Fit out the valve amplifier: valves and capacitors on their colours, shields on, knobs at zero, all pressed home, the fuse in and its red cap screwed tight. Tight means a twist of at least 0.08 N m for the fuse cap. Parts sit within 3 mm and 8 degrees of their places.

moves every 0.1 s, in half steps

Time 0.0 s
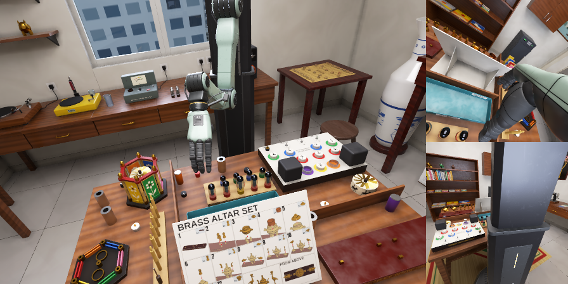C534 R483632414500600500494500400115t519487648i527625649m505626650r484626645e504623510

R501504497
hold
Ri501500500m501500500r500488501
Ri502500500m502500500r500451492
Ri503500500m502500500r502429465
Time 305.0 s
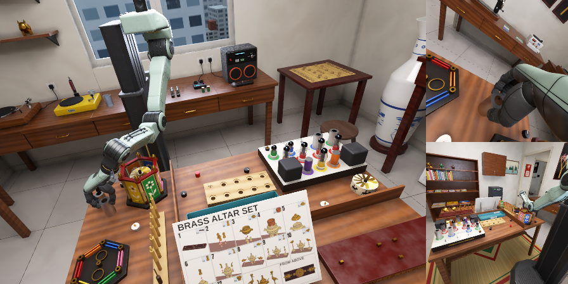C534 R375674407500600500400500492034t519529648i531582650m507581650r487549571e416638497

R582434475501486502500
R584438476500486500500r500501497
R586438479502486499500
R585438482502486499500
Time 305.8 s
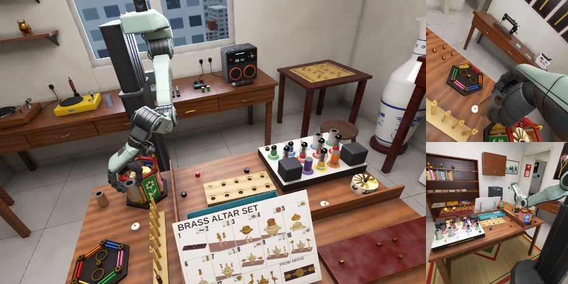C534 R413646399499600500405499470034t519529648i531582650m508581650r487551567e434628489

R598472493500482500500
R606488496499482498500
R610498498499482498500
R610502503500482500500
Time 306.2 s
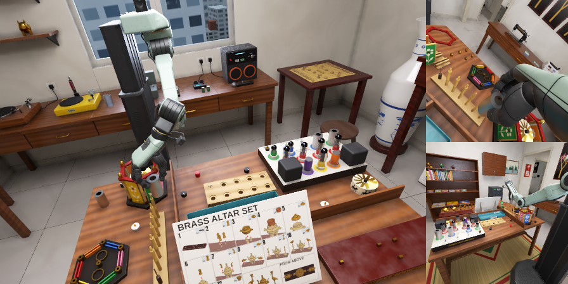C534 R436642399499600500410499456034t519529648i531582650m508581650r487551567e445626490

R608504508500482500500
R608504511500482500500
R609504514502482499500
R610504519501482497500
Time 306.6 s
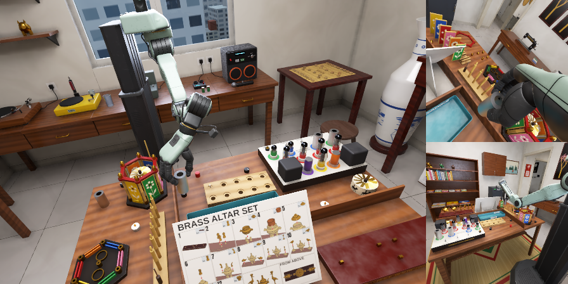C534 R460643402499600500417500444034t519529648i531582650m508581650r487551567e456626493

R607504523499482498500
R606504525500482500500
R606502530500480500500
R604502533500480500500
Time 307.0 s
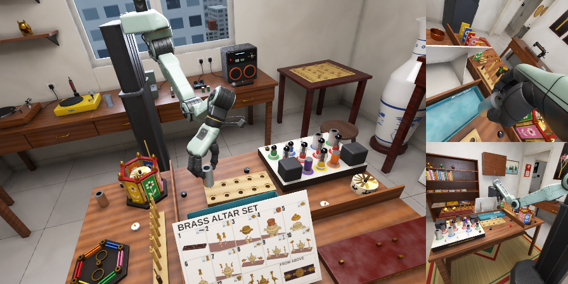C534 R484643408499600500426499433034t519529648i531582650m508581650r487551567e467626498

R603504536502482499500
R602504539502482499500
R600504544499482498500
R600504547499482498500
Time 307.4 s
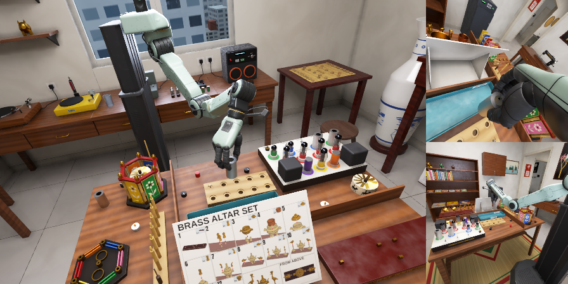C534 R506643418500600500436499423034t519529648i531582650m508581650r487551567e477626504

R597504550502482499500
R595504551502482499500
R593504555500482500500
R591504560500482500500
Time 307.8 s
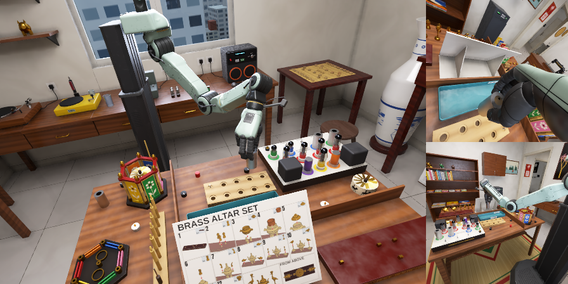C534 R527643430499600500448499415034t519529648i531582650m508581650r487551567e486626512

R588504564500482500500
R587504565502480499500t502532489m500484494
R586504568502480499500
R582504570500482500500
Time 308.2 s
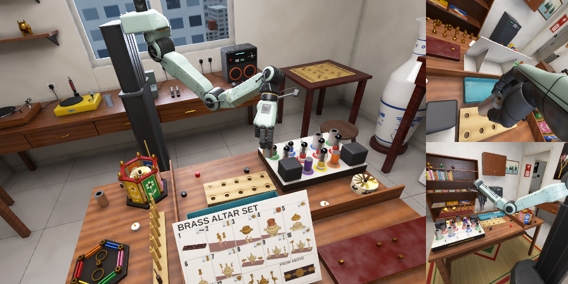C534 R546643446499600500461500408034t519529648i531582650m508582650r487551567e494626520

R580504573500482500500
R577504577502482499500
R573504579502482499500
R572504580500482500500
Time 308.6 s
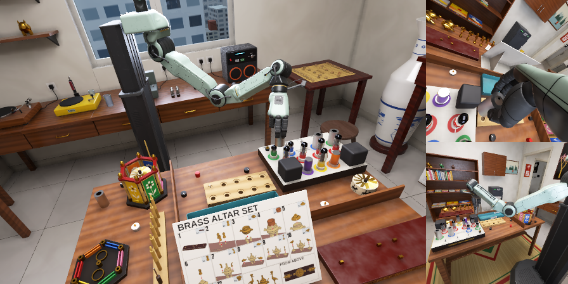C534 R562644463499600500474500403034t519529648i531582650m508582650r487551567e500626530

R569508583500482500500
R565514583502482499500
R559524582502482499500
R552532572502484499500
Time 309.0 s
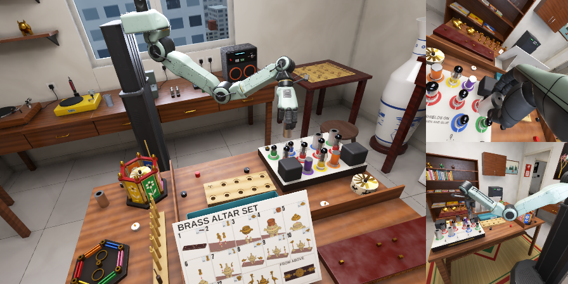C534 R576647483499600500488500401034t519529648i531582650m508582650r487551567e504627540

R536532551502488499500
R522524529
R508512507502498499500
R498506492502498499500
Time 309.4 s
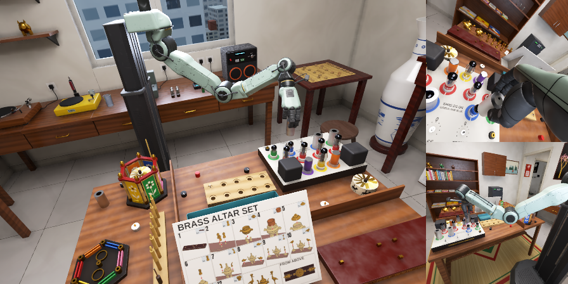C534 R580650490499600500492500400034t519529648i531582650m508582650r487551567e505629544

hold
hold
hold
hold
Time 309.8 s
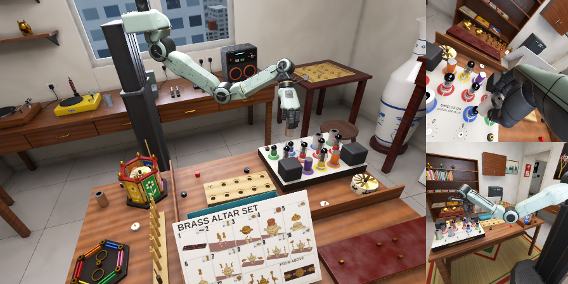C534 R579650488500600501492501400034t519529648i531582650m508582650r487551567e504629544

R507504505
R510506506
hold
hold
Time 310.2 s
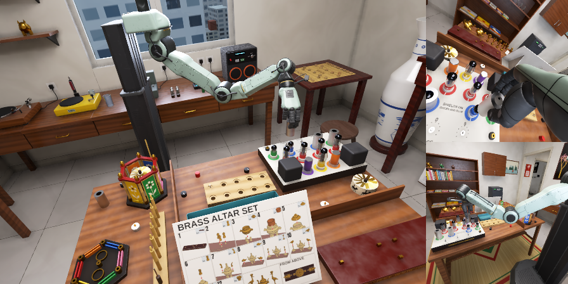C534 R580651490500600500493500400034t519529648i531582650m508582650r487551567e505629545

hold
Rt504532490i497483495
R500504491
R504516491
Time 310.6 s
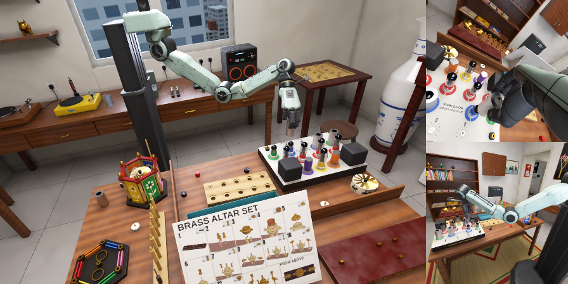C534 R580651489500600500492500400034t519529648i530582650m508582650r487551567e504629544

R510530493
R511536494
R512534496
R510524497
